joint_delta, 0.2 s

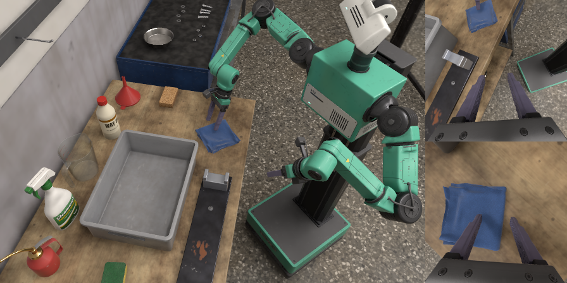R joints 44 103 -72 116 -97 42 24, 365 -348 34, 34 4 -94, -11 -99 -8, 57. L joints 30 45 -27 136 84 -92 139, 377 55 162, 1 -56 -83, -95 25 -18, 46. Torso joints 839. Camera 933 463 1116, -37 -52 -77, -83 56 2

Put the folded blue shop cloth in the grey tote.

R490487490489478484534500 L500500499499499500500500
